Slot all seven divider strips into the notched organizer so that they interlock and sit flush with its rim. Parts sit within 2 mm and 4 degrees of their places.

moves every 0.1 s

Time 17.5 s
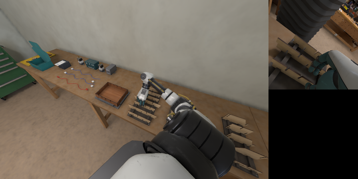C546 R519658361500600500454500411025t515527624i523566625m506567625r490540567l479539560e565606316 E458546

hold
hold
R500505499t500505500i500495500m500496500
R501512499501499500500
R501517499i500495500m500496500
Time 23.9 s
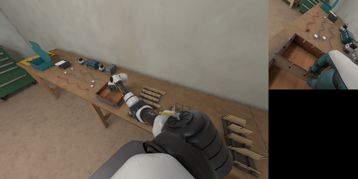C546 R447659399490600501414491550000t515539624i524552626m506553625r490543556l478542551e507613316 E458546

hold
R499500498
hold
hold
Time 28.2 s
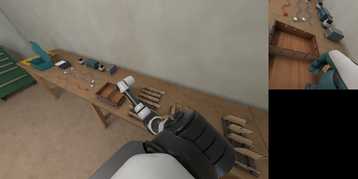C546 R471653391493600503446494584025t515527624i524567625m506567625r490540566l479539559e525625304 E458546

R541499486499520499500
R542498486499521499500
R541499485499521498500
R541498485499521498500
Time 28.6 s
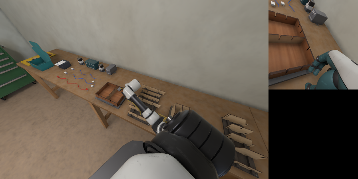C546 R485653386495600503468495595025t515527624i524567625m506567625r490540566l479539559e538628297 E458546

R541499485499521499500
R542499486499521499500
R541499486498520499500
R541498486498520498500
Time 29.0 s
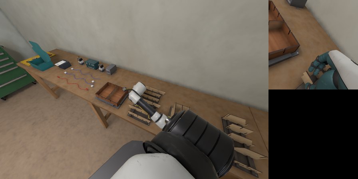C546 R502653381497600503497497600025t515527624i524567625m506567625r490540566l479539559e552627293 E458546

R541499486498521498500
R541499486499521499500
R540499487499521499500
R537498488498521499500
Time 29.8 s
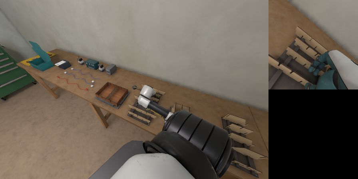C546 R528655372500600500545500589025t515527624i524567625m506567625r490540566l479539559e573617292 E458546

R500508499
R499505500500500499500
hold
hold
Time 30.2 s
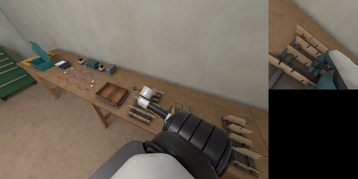C546 R529657372500600500546500589025t515527624i524567625m506567625r490540566l479539559e571619290 E458546

hold
hold
hold
R498499501
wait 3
R499503500t500505500i500495500m500496500
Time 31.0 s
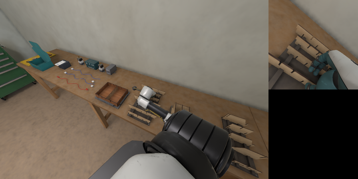C546 R528657373500600500546500589025t515527624i524567625m506567625r490540566l479539559e571619291 E458546

R499507500
R499511499t500505500i500495500m500496500
R499510499t500504500i500495500m500496500
R499508499t500504500i500495500m500496500
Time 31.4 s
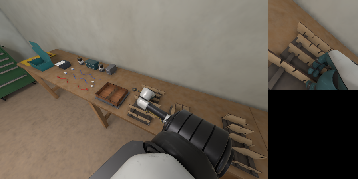C546 R528661373500600500546500589014t515532624i524561625m506562625r490540566l479539559e569621289 E458546

R499504500t500504500i500495500m500496500
Rt500504500i500495500m500496500
Rt500504500i500495500m500496500
Rt500504500i500494500m500496500
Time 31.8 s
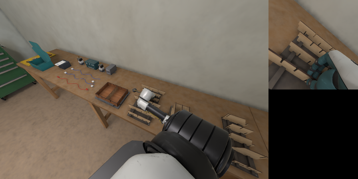C546 R528663373500600500546500589004t515537624i524555626m506557625r490540566l479539559e568621288 E458546

Rt500504500m500495500
Rt500499500i500499499m500495500
R499497499t500504498i499496498m500500499
R499493499t501511496i498494498m500498498r500501498l500500498
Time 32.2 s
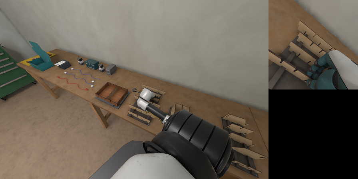C546 R528663373500600500546500589002t515536625i524553626m506553626r490540566l479539559e569621288 E458546

R499484499t501518494i498492498m500496497r500500497
R499473500i498491497m500494497l501500497
R498465500i498490496r500500497
R497462500i497489496r500500497l501501498
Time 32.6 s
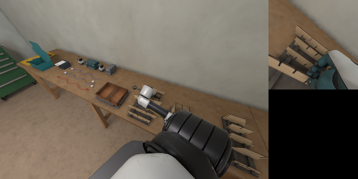C546 R528654373500600500546500589000t515539624i524552626m506554625r490540562l479539557e573617292 E458546

R491468501501500500500t502515494i497491496r500500497l500500498
R481479503r500500497l500500498
R467489504
R455495506r500501497l500501498
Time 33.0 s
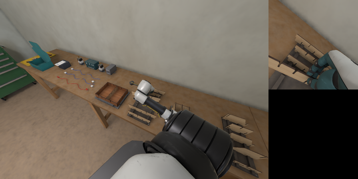C546 R524645374500600501546499589000t515539624i524552626m507554625r491540559l479540554e563621295 E458546

R446499507
R443500507
R443499506501500499500r499501499l500501498
R444498507
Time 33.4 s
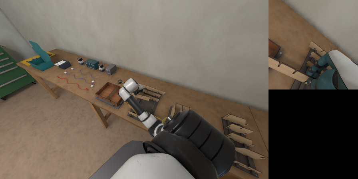C546 R501645377500600501546499589000t515539624i524552626m507554625r490541557l478541552e529630293 E458546

R444499507
R444499507501500500500t503515495m499493496r500502499
R445499506
R445498506
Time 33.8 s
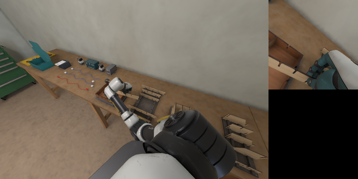C546 R478645380501600501546498589000t515539624i524552626m506554625r490543556l478542551e505626293 E458546

R445498506501500500500
R444498506
R445498506
R447498506
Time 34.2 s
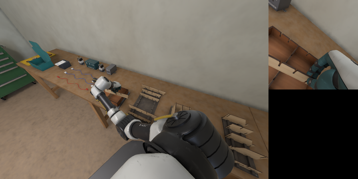C546 R456645383502600502546498589000t515539624i524552626m506554625r490543556l478542551e488617296 E458546

R454499505501500500500
R464500503
R478502501
R489503500501499501500
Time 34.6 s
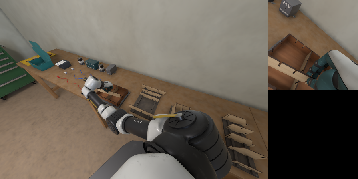C546 R441645385502600503546497589000t515539624i524552626m506554625r490543556l478542551e479608299 E458546

R497503499
R499502499
hold
R500499499
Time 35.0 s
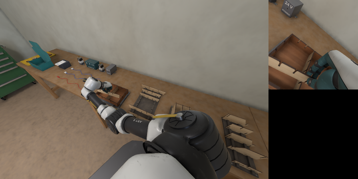C546 R440647386501600503546497589000t515539624i524552626m506554625r490543556l478542551e479608300 E458546

hold
hold
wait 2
R501498498
R502498497
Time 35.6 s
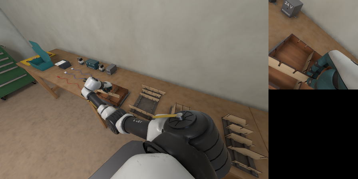C546 R440647386501600503546497589000t515539624i524552626m506554625r490543556l478542551e479608299 E458546

Rt503516494i498492497
R500498498
hold
hold
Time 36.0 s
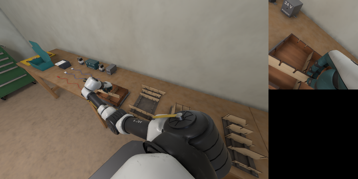C546 R441647385501600503546497589000t515539624i524553626m506554625r490543556l478542551e479608299 E458546

R500500498502502501500
R500501498503503503500
R500502498504504503500
R500501499504504503500
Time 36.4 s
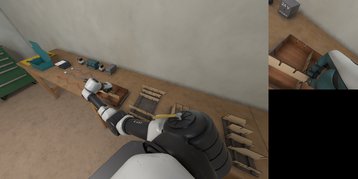C546 R440648386498600507549494587000t515539624i524553626m506554625r490543556l478542551e480609298 E458546

R500503499
R500506499
R500507498
R500507498
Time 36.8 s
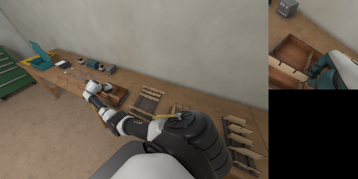C546 R440650386497600509551494586000t515539624i524553626m506554625r490543556l478542551e480610298 E458546

R500507498
R500508499
R501508499
R501506499
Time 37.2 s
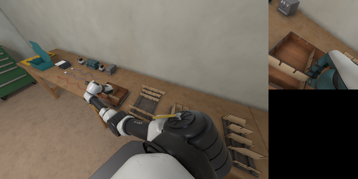C546 R440654386497600509551494586000t515539624i524553626m506554624r490543556l478542551e480610298 E458546

hold
hold
hold
R500501498501499500500
R500503498
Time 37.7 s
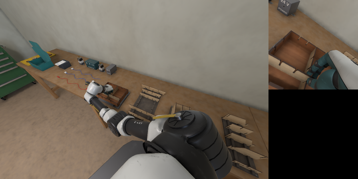C546 R440655386497600509550494586000t515539624i524553626m506554624r490543556l478542551e481611297 E458546

R500506498
R500506499
R500504499
R500501499500500501500
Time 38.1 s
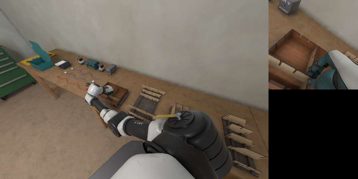C546 R440657386497600509550493586000t515539624i524553626m506554624r490543556l478542551e481611297 E458546

hold
hold
Rt501512496i499493498m500495498
Rt500504499i500498499m500498499
R500498499t500499500i500501500m500501500
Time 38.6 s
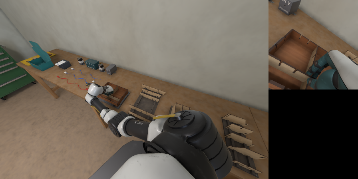C546 R440657386496599509550494586000t515539624i525553626m506554625r490543556l478542551e481611297 E458546

R499497499t500497500i500505500m500503500
R499494499t500495500i501506501m500505500
R499489499499499499500t500494500i499507499m500506500r500498504l500499504
R500486499496498499500t500497500i499504499m500503500r500499503l500499503
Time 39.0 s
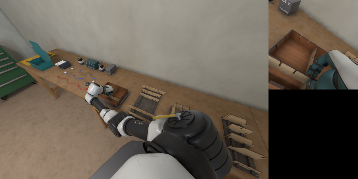C546 R440656386496600509550494586008t515535624i525558627m506558625r490543556l478541551e481611297 E458546

R500486499494498499500r500498507l501498506
Rr500499504l500500503
R500495499i500499500r500500504l500500503
Rr500500502l500500502
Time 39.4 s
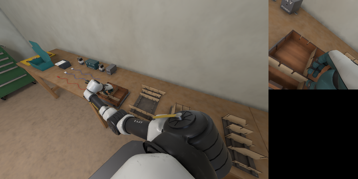C546 R440653385497600503548499588013t515533624i524561625m506560625r490541563l478540557e480609299 E458546

Rr500500502
hold
R500499498499500500500t500505500i500495500m500496501r500499502l501499502
R499499498496499500500
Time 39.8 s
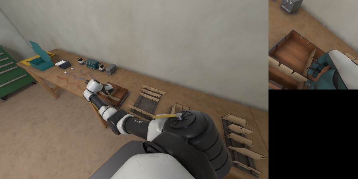C546 R440653385497600502548499588008t515535624i524558626m506558625r490540565l479539559e480609299 E458546

R499499498495498500500i500494500m500495500
R500498498495498500500t500504500i500494500m500494500
R500500498496499500500t500504500m500494500
Rt500504500
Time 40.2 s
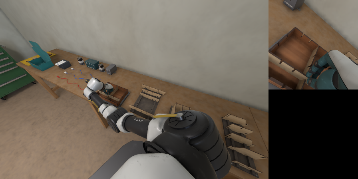C546 R440653385497600495546505589000t516540624i524552626m506552626r490540566l479539560e480608301 E458546

R500501498t500502499i499497499m500498499
R500504498t500509497i498495498m499495497r500500498l500501498
R500507498t501516494i497491497m499492496r500500497l500500497
R500508498t501509497i499496498m500496498r500500497l501500497
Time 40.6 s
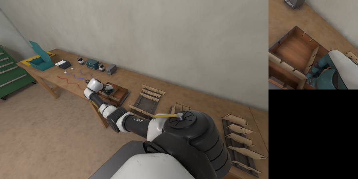C546 R440655385497600496546505589000t515542624i523550625m506549625r490540564l479539558e480607301 E458546

R500509498t501503499i500498499m500499499r500500497l501500497
R500510499i500499499r500500497
R500507499t500504499m500499500l500501498
R500504498t500504499i500501500r500501498
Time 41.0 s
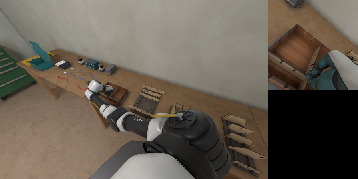C546 R440658385497600496546505589000t514540624i523548625m506549624r490540561l479539555e480607302 E458546

Rt502511496i500498499m500496499
Rt502518492i499494497m499493496l500501499
Rt502519492i498494497m499493496r499501498l500501498
Rt502517492i499496497m499494496
Rt502519491i498495497m499493496r500501498l500501498
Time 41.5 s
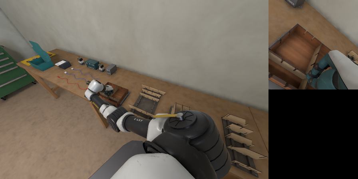C546 R440658385497600496546505589000t514542623i523546624m506548624r490541559l478541553e480607302 E458546

R502503499i500498498m499494496
R501500499t501510495i501503500m500500498r500500501l500500501
R501497498t501494500i502514502m501511501l500500503
R500495498t500483501i502520502m501518502r500499506l500499504
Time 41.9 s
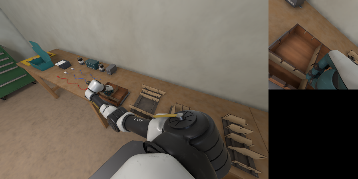C546 R440657385497600495546505589000t514542622i524548625m505551623r490541559l478541553e480607302 E458546

R501494498t500482501i502520501m500516502r500500505l501498506
R501489499500499500500t500487501i500515500m501510501r500500504l501498504
R503486498500497500500t500495501i499506500r500500502l501499503
R508487498501492500500i499501500r500500502
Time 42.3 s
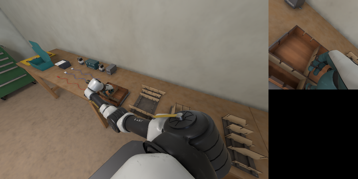C546 R441654385497600495545506589028t514525624i525569626m506567626r490541564l479539559e480608301 E458546

R515490497501487500500t501501501l500500501
R524494497501483500500t501501500i500498500r500499501
R530497497500481500500
R533499496500480500500t501501500i499499500m500499500
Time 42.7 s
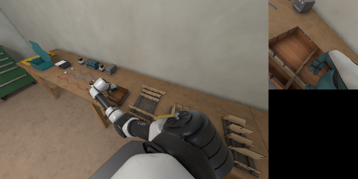C546 R449652384498600495525505597027t514526624i525567626m506568626r490540566l479539560e489617297 E458546

R534498496500480500500
R534498496500480500500
R534499496500480500500
R534499496501480500500
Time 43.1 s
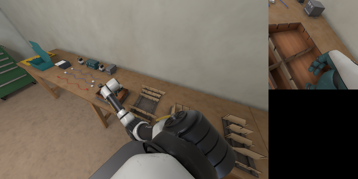C546 R463652383499600495497505600026t515527624i524567626m506567626r490540566l479539560e504625295 E458546

R533498496501480500500
R531498496500480500500
R528498496500481500500
R520498497500484500500
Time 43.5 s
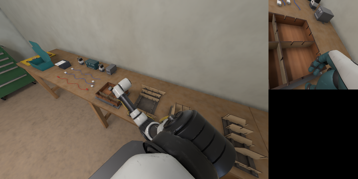C546 R474653382501600496473504596026t515527624i524567626m506567626r490540566l479539560e522629296 E458546

R512498497500488500500
R505499498
R501499499500498500500
R500498499
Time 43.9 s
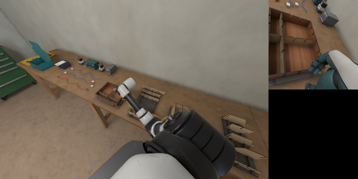C546 R478652381501600496459504591026t515527624i524567626m506567626r490540566l479539560e529629297 E458546

hold
hold
R500499499
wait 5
R499499499
hold
hold
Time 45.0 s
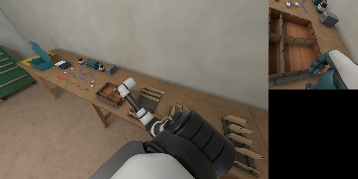C546 R478653381501600496459504591026t515527624i524567626m506567626r490540566l479539560e529629297 E458546

R499498499
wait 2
B503499503
B512497513
B524495524
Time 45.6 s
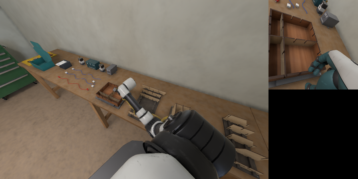C546 R478652382501600497459503591026t515527624i524567626m506567626r490540566l479539560e528629299 E458546

B531494532
B531494531
B523496523
hold
